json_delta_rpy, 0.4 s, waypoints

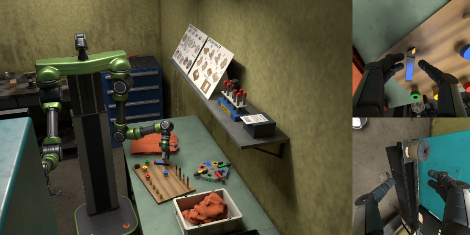R 777 -342 228, 67 -7 -74, 73 -7 67, 70, tips 0 -44 146, 12 43 147, -12 43 147. L 289 429 66, 0 0 -100, 83 -56 0, 29, tips 0 24 145, 12 -22 147, -12 -23 147. Base. Camera 2133 -184 1386, -83 31 -46, 36 93 -1

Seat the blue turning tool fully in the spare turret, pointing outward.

{"right": {"position": {"x": -0.1, "y": 0.0, "z": -0.2}, "grip": 0.56, "thumb": {"thumb_x": 0.0, "thumb_y": -1.0, "thumb_z": -0.1}, "index": {"index_x": 0.0, "index_y": 0.7, "index_z": 0.1}, "middle": {"middle_x": 0.0, "middle_y": 0.7, "middle_z": 0.1}}, "left": {"position": {"x": 0.2, "y": 1.0, "z": -1.2}, "rotation": {"roll": 0.1, "pitch": 0.0, "yaw": 0.1}, "thumb": {"thumb_x": 0.0, "thumb_y": -0.4, "thumb_z": -0.1}, "index": {"index_x": 0.0, "index_y": -0.1, "index_z": -0.1}, "middle": {"middle_x": 0.0, "middle_y": -0.1, "middle_z": -0.1}}, "base": {"forward": -0.1, "left": -0.2, "turn_left": 0.0}}
